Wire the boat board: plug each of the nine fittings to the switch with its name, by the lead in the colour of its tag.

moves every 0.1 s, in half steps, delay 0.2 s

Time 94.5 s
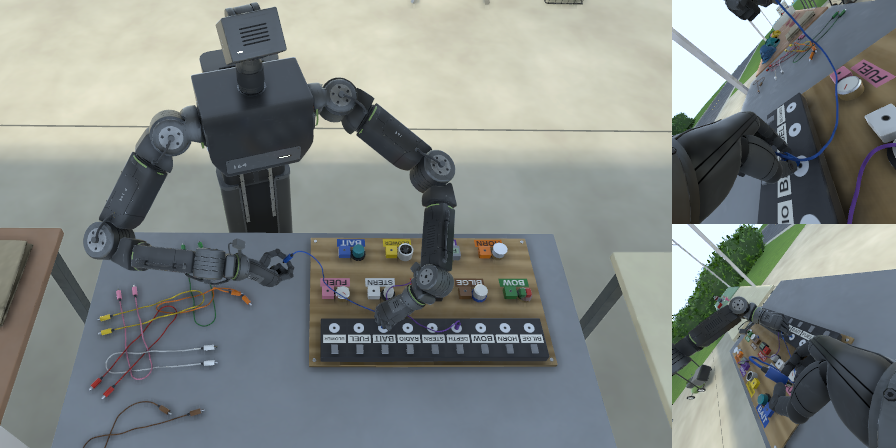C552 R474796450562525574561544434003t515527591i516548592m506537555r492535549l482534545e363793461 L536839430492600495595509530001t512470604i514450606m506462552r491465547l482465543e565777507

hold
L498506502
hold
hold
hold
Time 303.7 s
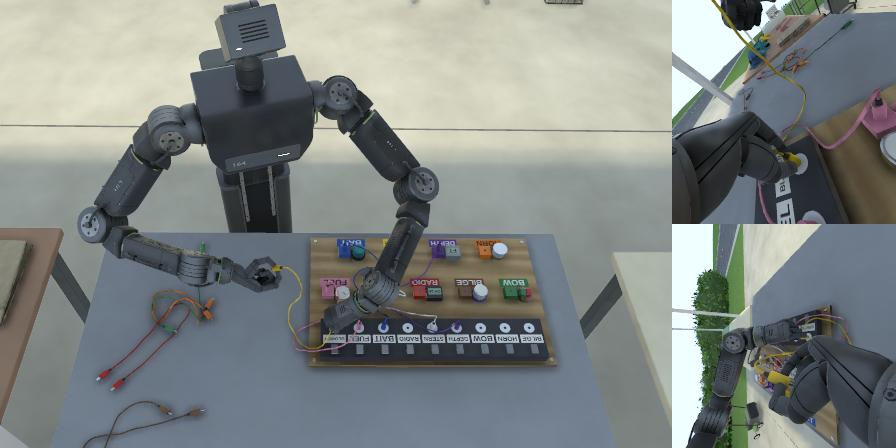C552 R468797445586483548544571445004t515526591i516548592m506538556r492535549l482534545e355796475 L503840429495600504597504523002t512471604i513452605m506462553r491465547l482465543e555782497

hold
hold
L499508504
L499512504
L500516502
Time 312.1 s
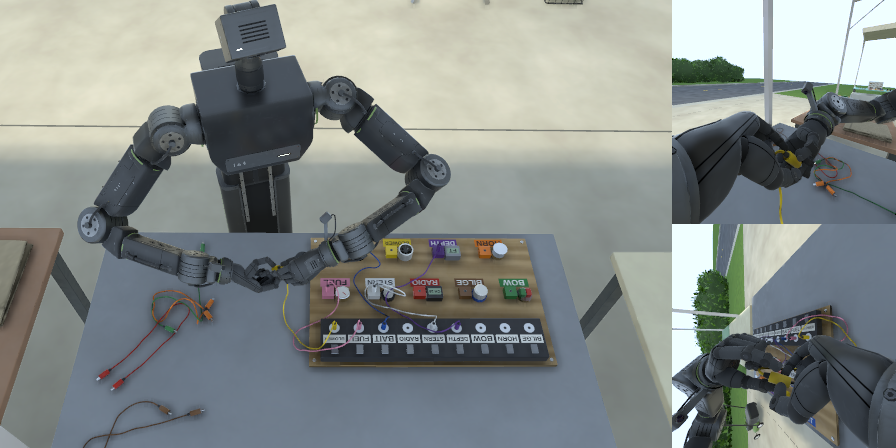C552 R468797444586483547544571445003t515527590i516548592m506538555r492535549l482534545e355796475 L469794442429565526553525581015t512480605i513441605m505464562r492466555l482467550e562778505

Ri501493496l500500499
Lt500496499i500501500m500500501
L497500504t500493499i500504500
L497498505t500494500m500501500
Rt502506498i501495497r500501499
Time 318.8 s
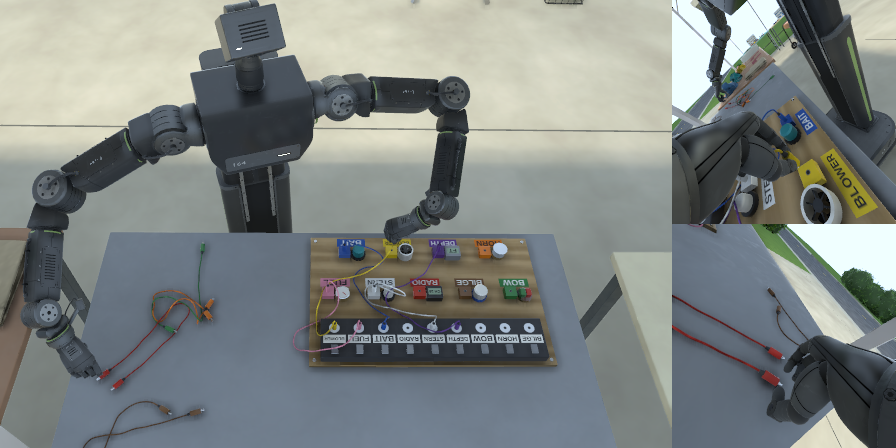C552 R353847402507600506566500425013t514521591i514558592m506537562r492534555l482533550e335771481 L545834495493600505600507506001t512469605i513449606m506463553r492465548l482466544e577754554

L502530498
L500528502
L500522502
L500518502
L502516502
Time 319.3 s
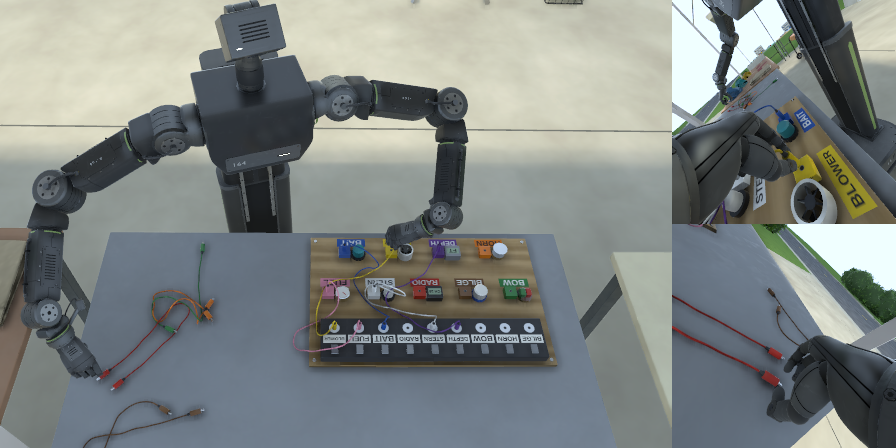C552 R353847402507600506566500425013t514521591i514558592m506537562r492534555l482533550e335771481 L546840494485598509599515506001t512469605i513449606m506463553r492465548l482466544e576761551

L502514502e500506492
L500512502e500506492
Le501500494
hold
hold
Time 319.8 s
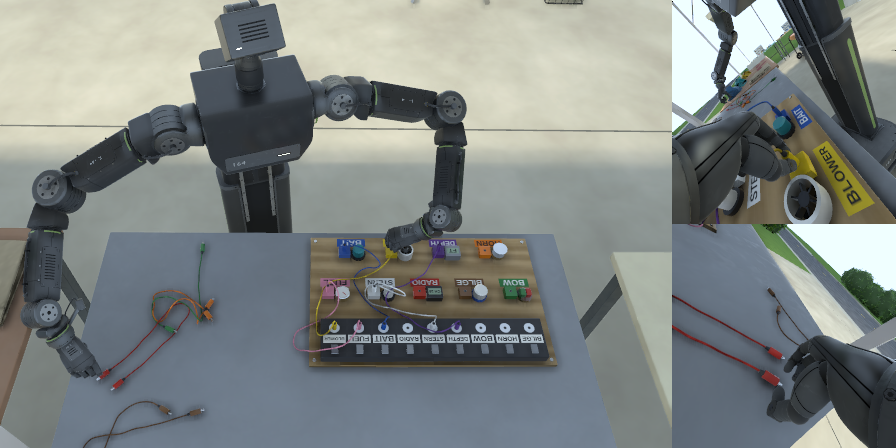C552 R353847402507600506566500425013t514521591i514558592m506537562r492534555l482533550e335771481 L546842494485598509599515506000t512469605i513449606m506463553r492465548l482466544e576763550

hold
hold
L500506502
L501508504
L501512504
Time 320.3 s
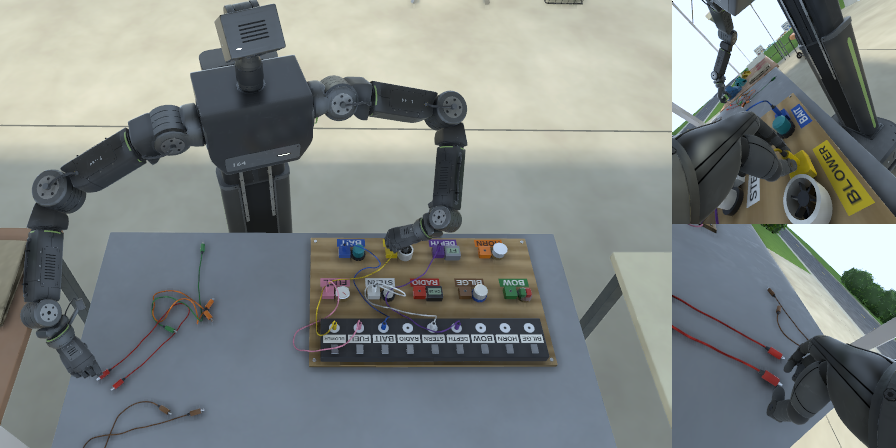C552 R353847402507600506566500425013t514521591i514558592m506537562r492534555l482533550e335771481 L546843494485598509599515506000t512469605i513449606m506463553r492465548l482466544e576763550

L499514504
L500514502
L500516502
hold
hold
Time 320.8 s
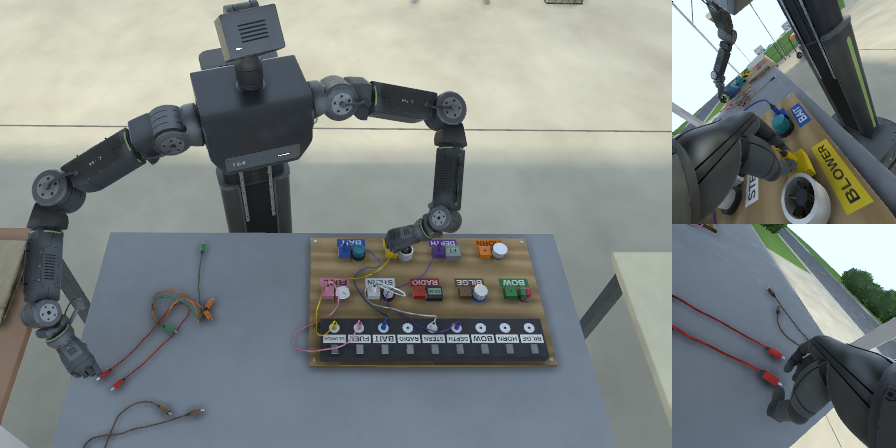C552 R353847402507600506566500425013t514521591i514558592m506537562r492534555l482533550e335771481 L546844494485598509599515506000t513469604i513449605m506463553r492465548l482466544e576763550

hold
L499516504t502485495i503516495m500499500r500499499l500499499
L499518504t502482493i503519493
hold
L499518504r499499499
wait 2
L499506504
L499496504t501485494i503517493
L499494504t501485495i503516494
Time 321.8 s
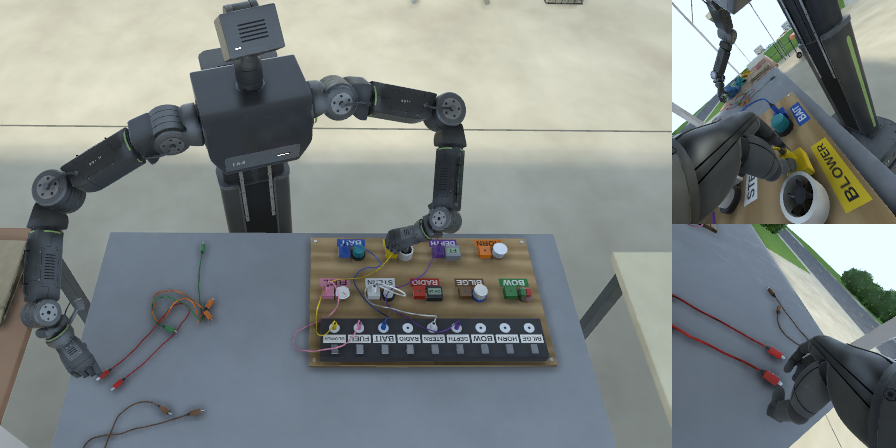C552 R353847402507600506566500425013t514521591i514558592m506537562r492534555l482533550e335771481 L546844494485598508599515506000t513467604i513448606m506462553r491464547l482465543e576764549

Lt502486495
Li503515495
Lt501487495
hold
hold
Lt501489496i501513496r500500501l500500501
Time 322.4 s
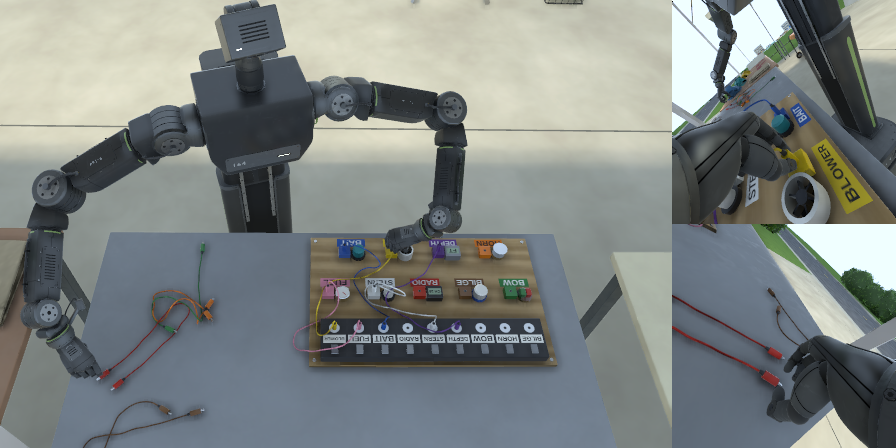C552 R353847402507600506566500425013t514521591i514558592m506537562r492534555l482533550e335771481 L546843494485598509599515506000t513468604i514448606m506462553r491464547l482465543e576763550

Lt501498499i500505498m500501504r501502502
Lt500508500i499496499m500500505r500502505l501502504
Lt500511500i499493499m500501508r500502507l501502506
Lt500512500i499493500m499500507
Lt500507500m499500506r500500504
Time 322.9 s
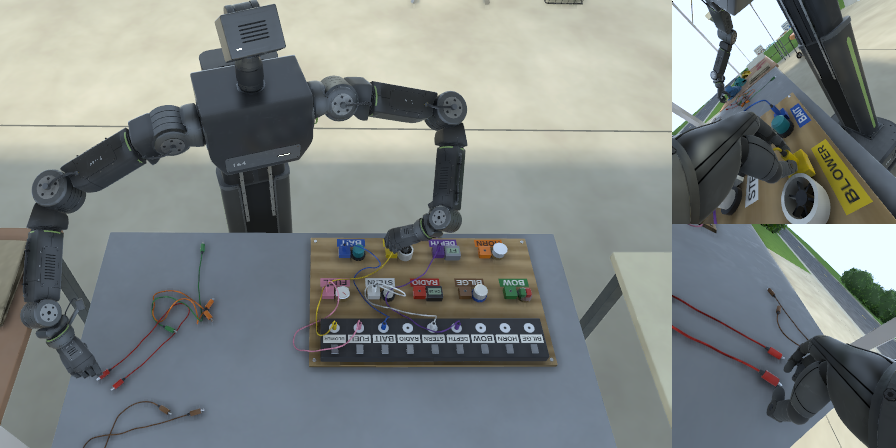C552 R353847402507600506566500425013t514521591i514558592m506537562r492534555l482533550e335771481 L546843494485598509599515506004t513472604i513446605m506463556r492466550l482466545e576763550

Lt500507500i500499500m499500504
Lm500500504l500500501
L502496502t500507501i500501500
L502484502t500507501
L500460500t500508501
L500432498t499505501
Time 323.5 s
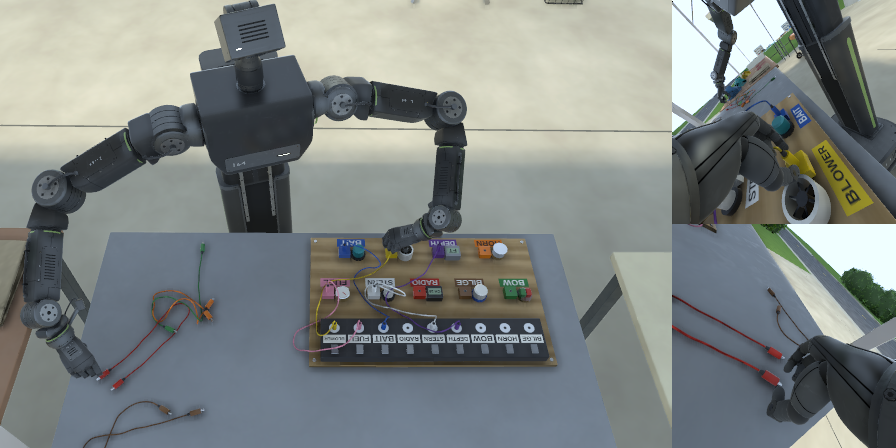C552 R353847402507600506566500425013t514521591i514558592m506537562r492534555l482533550e335771481 L546843494485598509599515506012t513477603i513441605m505464564r491466555l482467550e576763550

L498402491498500498500t500499500m500500499
L493380484493496492500t500496500
L487372475488492487500m500500498
L481374465483486482500
L476394460483480482500
